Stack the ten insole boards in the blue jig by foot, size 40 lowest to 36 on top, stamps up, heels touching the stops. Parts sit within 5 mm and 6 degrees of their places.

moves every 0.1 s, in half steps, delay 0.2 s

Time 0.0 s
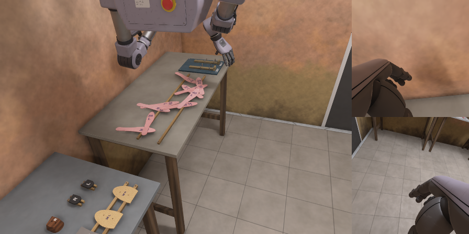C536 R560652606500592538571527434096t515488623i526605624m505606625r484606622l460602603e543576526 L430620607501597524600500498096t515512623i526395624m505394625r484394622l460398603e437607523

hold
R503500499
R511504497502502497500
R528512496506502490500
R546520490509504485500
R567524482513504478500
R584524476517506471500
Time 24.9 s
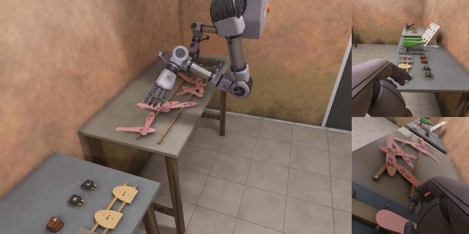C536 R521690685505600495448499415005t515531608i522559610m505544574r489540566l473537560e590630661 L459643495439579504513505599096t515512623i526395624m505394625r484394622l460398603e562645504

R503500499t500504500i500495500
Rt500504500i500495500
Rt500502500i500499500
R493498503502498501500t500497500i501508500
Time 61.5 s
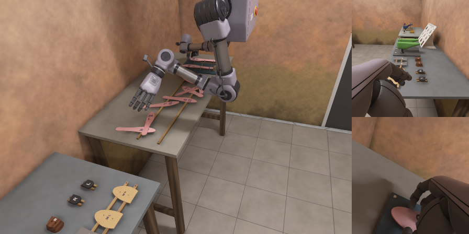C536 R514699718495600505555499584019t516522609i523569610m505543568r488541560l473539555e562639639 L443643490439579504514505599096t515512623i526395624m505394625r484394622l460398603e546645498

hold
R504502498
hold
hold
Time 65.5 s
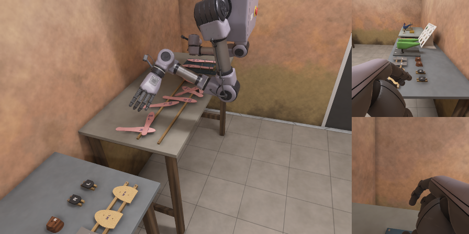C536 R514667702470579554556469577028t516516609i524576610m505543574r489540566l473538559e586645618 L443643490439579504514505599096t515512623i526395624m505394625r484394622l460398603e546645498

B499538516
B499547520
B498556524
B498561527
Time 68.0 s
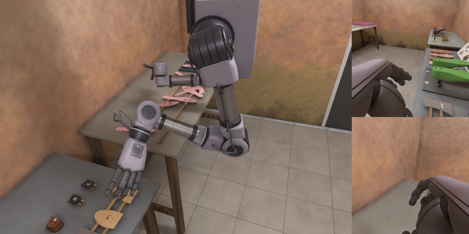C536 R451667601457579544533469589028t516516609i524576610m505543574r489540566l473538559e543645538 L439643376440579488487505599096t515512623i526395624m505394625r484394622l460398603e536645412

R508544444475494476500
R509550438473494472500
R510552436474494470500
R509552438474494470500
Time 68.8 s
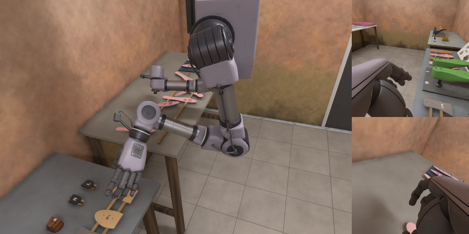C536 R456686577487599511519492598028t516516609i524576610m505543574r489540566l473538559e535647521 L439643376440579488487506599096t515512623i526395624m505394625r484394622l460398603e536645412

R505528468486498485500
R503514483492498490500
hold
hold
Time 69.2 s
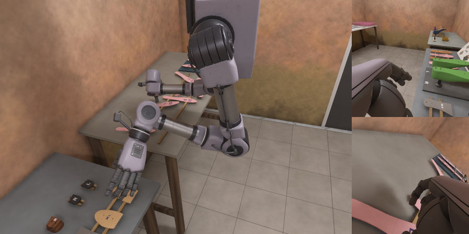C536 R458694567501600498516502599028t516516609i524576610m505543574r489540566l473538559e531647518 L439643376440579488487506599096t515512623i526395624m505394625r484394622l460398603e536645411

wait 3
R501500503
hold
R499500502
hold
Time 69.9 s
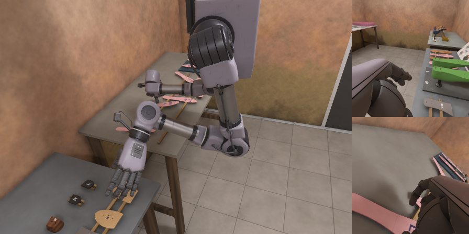C536 R458694567502600497515502599028t516516609i524576610m505543574r489540566l473538559e531647518 L439643376440579488487505599096t515512623i526395624m505394625r484394622l460398603e536645411

hold
R500510500
R500520500
R501534498
R503542499
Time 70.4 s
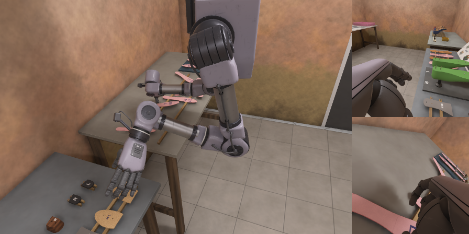C536 R458695567502600497515502599028t516516609i524576610m505543574r489540566l473538559e531647518 L439643376440579488487505599096t515512623i526395624m505394625r484394622l460398603e536645411

R501540498
R500532500
R500520500
R500510500
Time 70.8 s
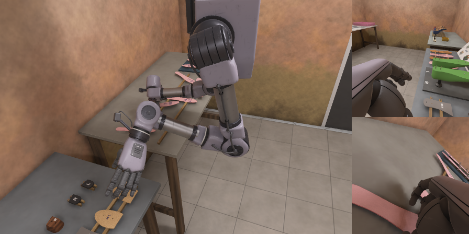C536 R458703567502600497515502599028t516516609i524576610m505543574r489540566l473538559e531647518 L439643376440579488487505599096t515512623i526395624m505394625r484394622l460398603e536645411

R500504500
hold
hold
Rt500504500i500498500
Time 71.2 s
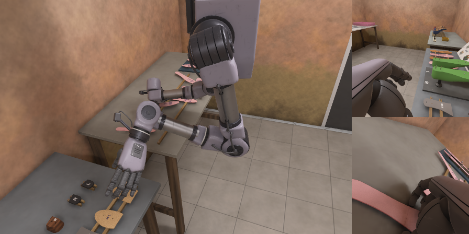C536 R458705567502600497515502599028t516516609i524576610m505543574r489540566l473538559e530647518 L439643376440579488487505599096t515512623i526395624m505394625r484394622l460398603e536645411

Rt500507500i500495500
Ri500495500
Ri500495500
Ri500494500
Rt500498499i500498499
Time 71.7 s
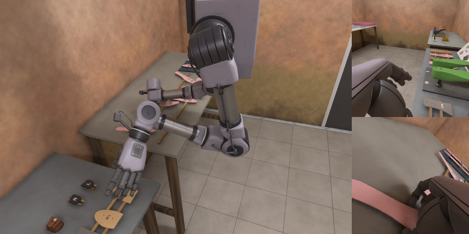C536 R458705567502600497515502599021t516522609i523572610m505543574r489540566l473538559e530647518 L439643376440579488487505599096t515512623i526395624m505394625r484394622l460398603e536645411

Rt500501499i500496498m500500498r500500498l500500499
Rt501505498i500495497m500500497r500500497l500500497
Rt501507498m500500497
R500496500t501508498i500493498m500500497r500500497
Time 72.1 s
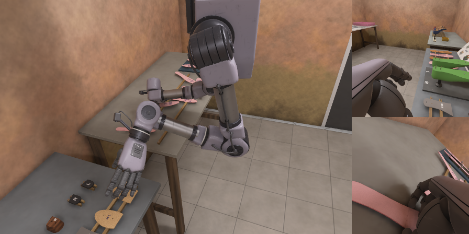C536 R458705567502600497515502599020t515521608i523569609m505543573r489540565l473538559e530647518 L439643376440579488487505599096t515512623i526395624m505394625r484394622l460398603e536645411

R502488501t500505499i500496499m500500497r500500497l500500498
R502468501t500503500i500498500m500500497l500500498
R500448500t500502500m500500497r500501498l500501498
R499440502501494498500
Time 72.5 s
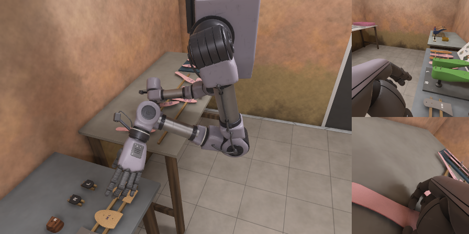C536 R458703567502600497515502599016t516524608i523568609m505543569r489540561l473538555e531647518 L439643376440579488487505599096t515512623i526395624m505394625r484394622l460398603e536645411

R500446504500486496500
R498460508501474491500t500501499m500501499r500501499
R496474511502466489500l500501499
R496482511504464489500
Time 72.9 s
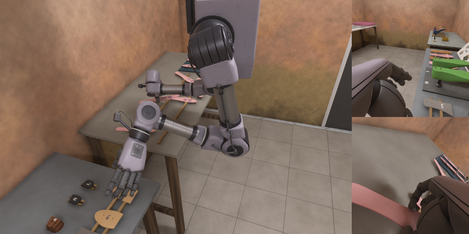C536 R458693568504600498511502599016t516524608i523568609m505543567r488541560l473538554e532647518 L439643376440579488487505599096t515512623i526395624m505394625r484394622l460398603e536645411

R498482511504462489500t500501500m500500499r500500499
R499484509506462490500
R498482511506462490500
R498482511509462489500
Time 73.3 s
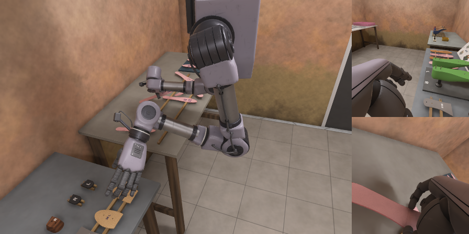C536 R458688570512599502485500599017t516524608i523568609m505544566r488542559l472539553e533647520 L439643376440579488487505599096t515512623i526395624m505394625r484394622l460398603e536645411

R497482510508462491500
R498484508508462491500
R498484511510462492500
R498484511510462492500
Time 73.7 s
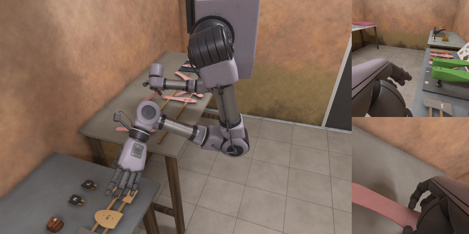C536 R457684572518598512459497591017t516524608i523568609m505544565r488542558l472539553e537647521 L438643376440579488487505599096t515512623i526395624m505394625r484394622l460398603e536645411

R501484510511462493500
R499482509510462495500
R499484509510462495500m500500501
R501484510512462496500r500500501l500500501
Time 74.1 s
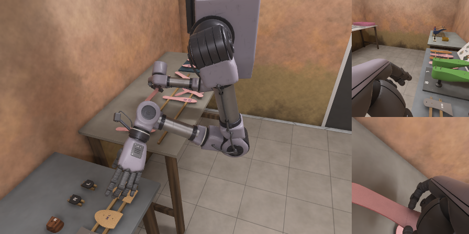C536 R457680575518595525432493573017t516524608i523568609m505544565r488542558l472539553e543646524 L439643376440579488487505599096t515512623i526395624m505394625r484394622l460398603e536645411

R501484510512462496500m500500502
R502484508512462496500r500500502
R501482510513462498500l500499501
R501484510513462498500
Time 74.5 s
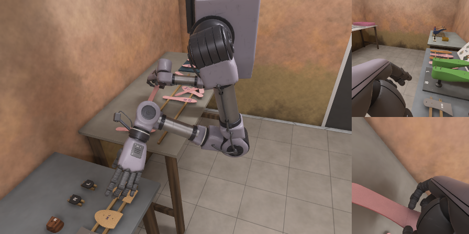C536 R457677578513592538415491551017t516524608i523568609m505544567r488542559l472539554e550645528 L439643376440579488487505599096t515512623i526395624m505394625r484394622l460398603e536645411

R503484511512462500500
R501482510512462500500
R503484511513462501500
R503484511512462503500
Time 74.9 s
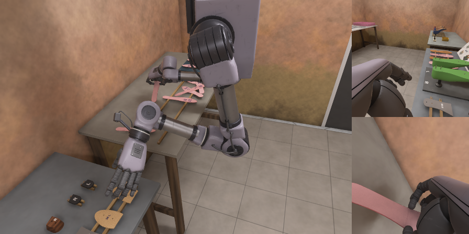C536 R457673580502588548404489525017t516524608i523568609m505544567r488542560l473538555e559641537 L438643376440579488487505599096t515512623i526395624m505394625r484394622l460398603e536645411

R504484509512462503500
R503484511511462504500
R503486511510466503500
R503488511507472504500m500500499r500500499l500501499
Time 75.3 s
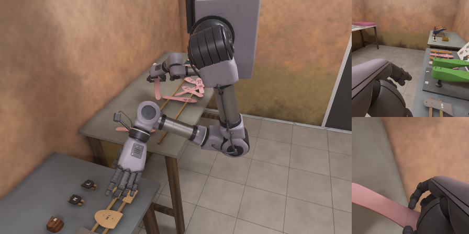C536 R457669582486582555401486496017t516524608i523568609m505544567r488542560l473538555e568633551 L439643376440579488487505599096t515512623i526395624m505394625r484394622l460398603e536645411

R500490507507480504500
R501496503503490502500m500500498r500500498
Rl500500499
Rt499501499
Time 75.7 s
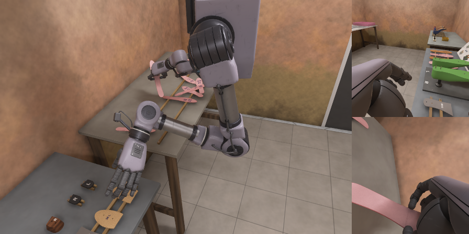C536 R457667584474579556404484478017t516524608i523568609m505544567r488542559l473539554e572625561 L439643377440579488487505599096t515512623i526395624m505394625r484394622l460398603e536645411

hold
B500499500
B498495500
B494489500
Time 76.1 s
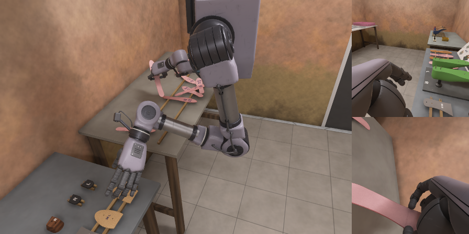C536 R457667584474579556404484477016t515524608i523568609m505544565r488542558l473539553e573625562 L439643376440579488487505599096t515512623i526395624m505394625r484394622l460398603e536645412

B489481500
B485472500
B482464500
B478457500
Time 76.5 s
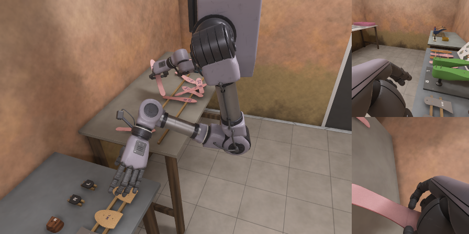C536 R459667588474579556404484477016t515524608i523568609m505544565r488542558l473539553e575625565 L441643380440579488487506599096t515512623i526395624m505394625r484394622l460398603e539645415

B475451500
B471445500
B470443500
B467438500
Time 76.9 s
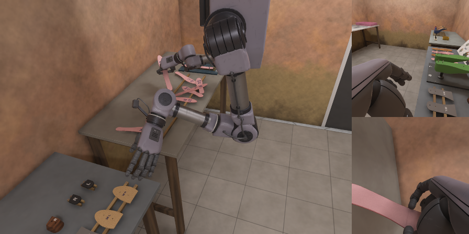C536 R473667606474579556404485477016t515524608i523568609m505544565r488542558l473539553e590625586 L454643398440579488487505599096t515512623i526395624m505394625r484394622l460398603e554645436

B467437500
B467437500
B467436500
B467438500
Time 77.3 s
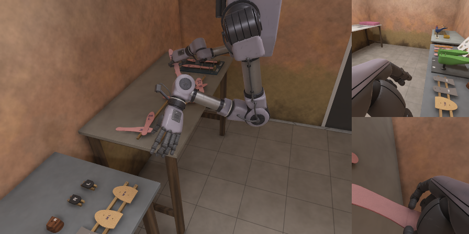C536 R490667630474579556404484477016t515524608i523568609m505544565r488542558l473539553e608625610 L472643422440579488487505599096t515512623i526395624m505394625r484394622l460398603e572645460

B468440500
B470443500
B473448500
B476452500
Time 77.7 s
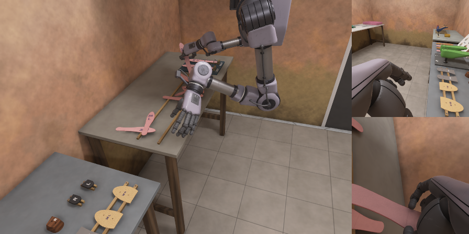C536 R505667651474579556404484477016t515524608i523568609m505544565r488542558l473539553e621625628 L487643443440579488487505599096t515512623i526395624m505394625r484394622l460398603e585645478

B479459500
B482465500
B485473500
B490481500
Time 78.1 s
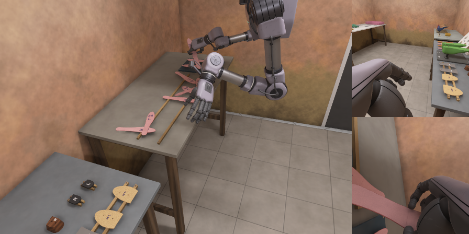C536 R520667671474579556404484477016t515524608i523568609m505544565r488542558l473539553e637625650 L502643463440579488487505599096t515512623i526395624m505394625r484394622l460398603e601645500

B495490500
hold
hold
hold
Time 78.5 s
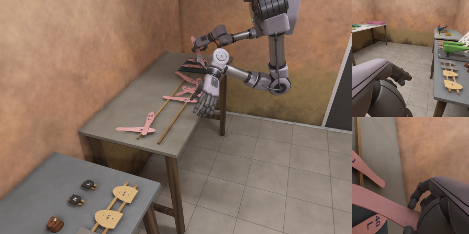C536 R525667678474579556404484477016t515524608i523568609m505544565r488542558l473539553e640625654 L507643470440579488487505599096t515512623i526395624m505394625r484394622l460398603e604645504

hold
hold
R501504503497496498500
R500510504490490497500
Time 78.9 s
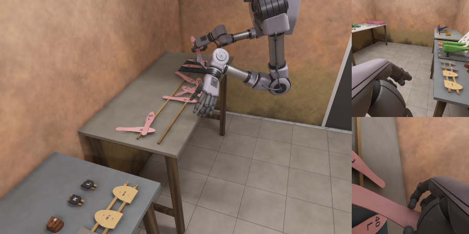C536 R524667677474579556404484477016t515524608i523568609m505544565r488542558l473539553e640625654 L506643469440579488487505599096t515512623i526395624m505394625r484394622l460398603e604645504

R501516510485482493500
R500520512480476490500
R500524512479472488500
R499524513478470487500t501501499
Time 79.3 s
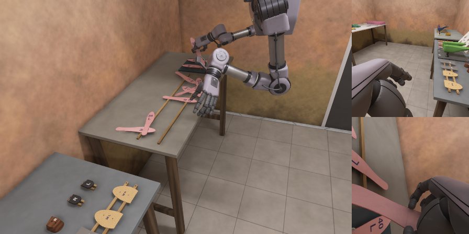C536 R524669678472583549405485471016t515524608i523568609m505544565r488542558l473539553e640620662 L506643469440579488487505599096t515512623i526395624m505394625r484394622l460398603e604645504

R499526513477470484500
R500526516480472483500t501501500
R499526513480472483500
R500526512481472481500m500500501
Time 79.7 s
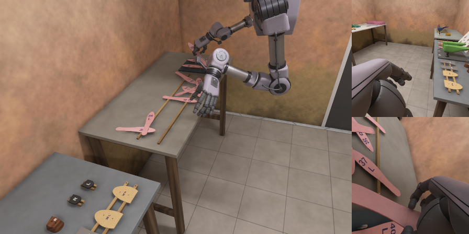C536 R524675680473592528413489452017t516524608i523568609m505544565r488542558l473539553e633604680 L506643469440579488487505599096t515512623i526395624m505394625r484394622l460398603e604645504

R497526512482472480500r500500501l500500501
R497526510480470479500m500500502
R496526507482470480500r500500502
R496524507485470479500
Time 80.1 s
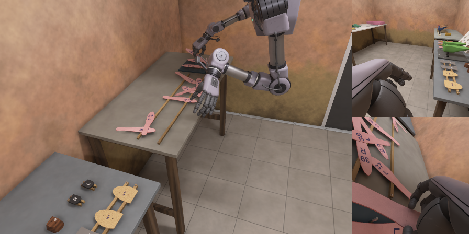C536 R524680683480597514421493439017t516524608i523568609m505544566r488542558l473539553e625602684 L506643469440579488487505599096t515512623i526395624m505394625r484394622l460398603e604645504

R495526509486472477500t499502499
R495526509487474478500
R499520506491478480500
R501514503495484485500
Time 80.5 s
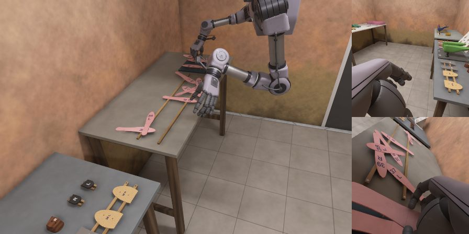C536 R524686684494600499435495424017t516524608i523568609m505544567r488542560l473539554e613613680 L506643469440579488487506599096t515512623i526395624m505394625r484394622l460398603e604645504

hold
R500504500499498497500
Rt500501500m500500499r500500499
Rl500500499
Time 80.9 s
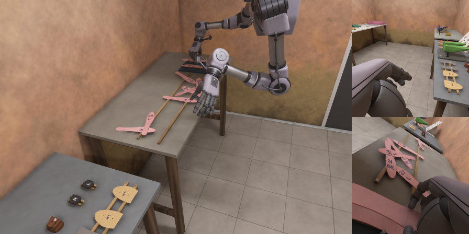C536 R524689684504600494444497417016t515524608i523568609m505544567r488542560l473539554e602620675 L506643469440579488487506599096t515512623i526395624m505394625r484394622l460398603e604645504

Rm500500498r500500498
hold
hold
R501500498
hold
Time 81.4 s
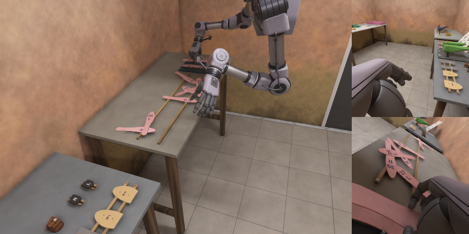C536 R524689684504600494444497417016t515524608i523568609m505544565r488542558l473539553e602620675 L506643469440579488487505599096t515512623i526395624m505394625r484394622l460398603e604645504

hold
hold
R497508501
R497516501500498500500
R497524501
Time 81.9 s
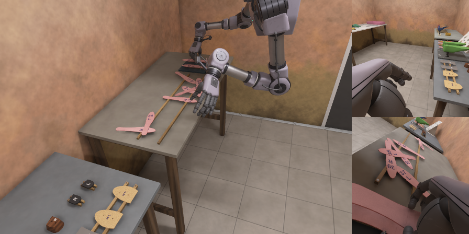C536 R524690684504600494444497417016t515524608i523568609m505544565r488542558l473539553e602620675 L506643469440579488487505599096t515512623i526395624m505394625r484394622l460398603e604645504

R497528501
R497530501
R500526500
R500522500
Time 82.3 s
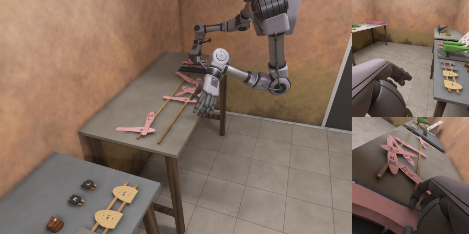C536 R524695684504600494445497417016t515524608i523568609m505544565r488542558l473539553e599623673 L506643469440579488487505599096t515512623i526395624m505394625r484394622l460398603e604645504

R503520499
R504514498
R507508497
R508504498
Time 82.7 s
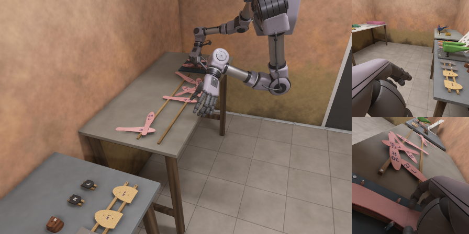C536 R524699684504600494445497417016t515524608i523568609m505544565r488542558l473539553e597625670 L506643469440579488487505599096t515512623i526395624m505394625r484394622l460398603e604645504

hold
hold
hold
Ri500499500
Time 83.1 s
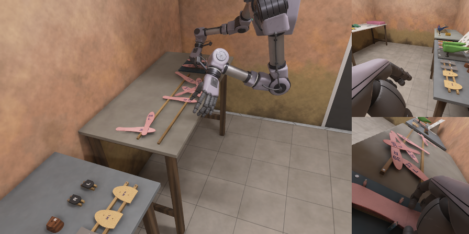C536 R525700684504600494445497417016t515524608i523568609m505544565r488542558l473539553e598625670 L506643469440579488487505599096t515512623i526395624m505394625r484394622l460398603e604645504

Rt501500500i500499500
Rt500499500i500501500
hold
Rt500498500i500502500
Rt500498500i500502500
Rt500494500i500505500
Rt500496500m500499504r500499504l500499503
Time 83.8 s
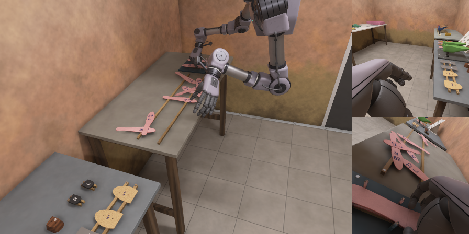C536 R525700684504600494445497417019t515523608i523570609m505544565r488542558l473539553e598625670 L506643469440579488487505599096t515512623i526395624m505394625r484394622l460398603e604645504

Ri500504500m500500506r500499505l500499504
Rm500500506r500499506l500499505
R500498500t501500500m500500505r500499504
R500494500l500500502
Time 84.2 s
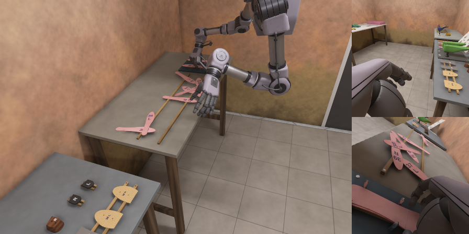C536 R525700684504600494445497417025t515519608i523574609m505544571r489541563l473538557e598625670 L506643469440579488487505599096t515512623i526395624m505394625r484394622l460398603e604645504

R500480500l500500501
R500462500m500500501r500500501
R500450500499504502500
R497450498496512502500l500500501
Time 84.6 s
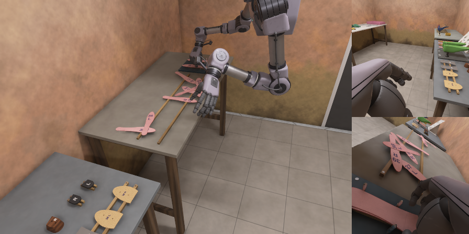C536 R525696684504600494445497417025t516518608i523575609m505543574r489540565l473538559e600623672 L506643469440579488487505599096t515512623i526395624m505394625r484394622l460398603e604645504

R491458495493520503500
R486472492491528504500
R483482490488534504500
R486486489489536507500
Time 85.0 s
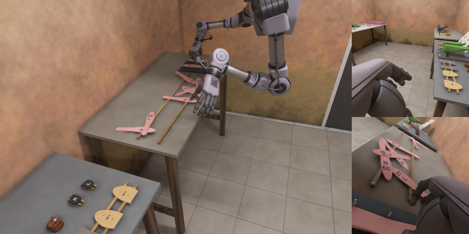C536 R523687683502600491437494423025t516518608i523575609m505543574r489540566l473538560e606618676 L506643469440579488487505599096t515512623i526395624m505394625r484394622l460398603e604645504

R486484489489538507500
R486484489490536508500
R483486490490536508500
R484488488492536509500
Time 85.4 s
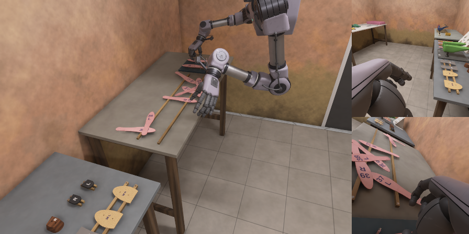C536 R519684680493598483418485446025t516518608i523575609m505543574r489540566l473538560e614613680 L506643469440579488487505599096t515512623i526395624m505394625r484394622l460398603e604645504

R486488489492538509500
R486488489494536510500
R486486489493536512500
R485486486495536513500
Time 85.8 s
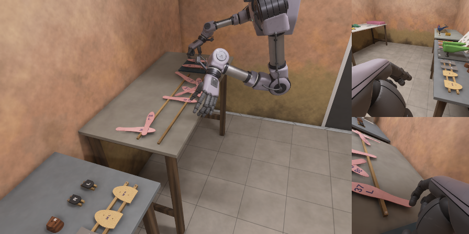C536 R516681678483597481408478467025t516518608i523575609m505543574r489540566l473538560e619611680 L506643469440579488487505599096t515512623i526395624m505394625r484394622l460398603e604645504

R485488486496536511500
R485486486496538511500
R485486486495538513500
R485486486496536514500
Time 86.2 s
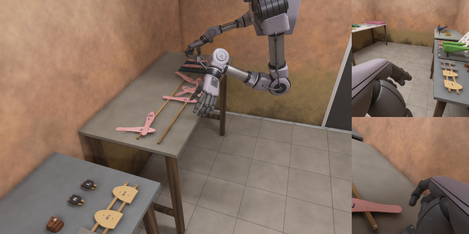C536 R512678676471594483405469492025t516518608i523575609m505543574r489540566l473538560e625614676 L506643469440579488487505599096t515512623i526395624m505394625r484394622l460398603e604645504

R483488485499536513500
R483486485500538512500
R483486485500538512500
R485486486502536513500
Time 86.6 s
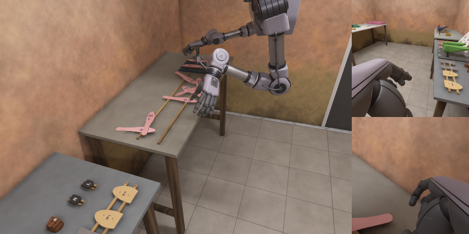C536 R508675673458590492411460521025t516518608i523575609m505543574r489540566l473538560e630628659 L506643469440579488487506599096t515512623i526395624m505394625r484394622l460398603e604645504

R483488485503536514500
R483488485503536514500
R483486485502536513500
R483486485503538514500
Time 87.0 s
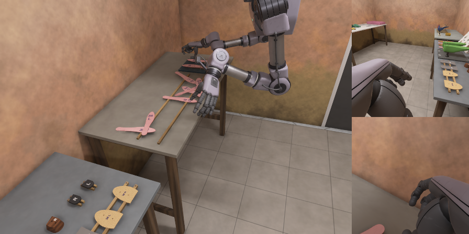C536 R505672670450587503421453540025t516518608i523575609m505543574r489540566l473538560e628635646 L506643469440579488487506599096t515512623i526395624m505394625r484394622l460398603e604645504

R483486485504536512500
R481486484505536510500
R484488488505530510500
R487490490505522508500
